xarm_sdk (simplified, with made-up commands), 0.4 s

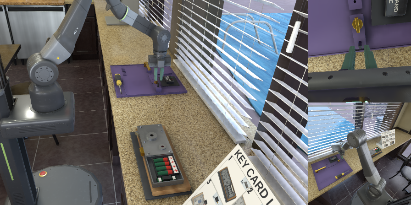R 607 67 953, 0 0 -100, 100 -5 0, 18. Base. Camera 261 -1140 1544, 23 83 -51, 97 -24 5
arm.set_servo_cartesian([607.2, 67.0, 953.1, 179.8, 0.0, 86.9])
arm.set_gripper_position(136)
base.move(0.0, 0.0, 0.0)

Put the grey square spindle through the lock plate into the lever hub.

arm.set_servo_cartesian([607.5, 65.2, 953.3, 179.8, 0.0, 86.9])
base.move(-0.1, 0.0, 0.0)
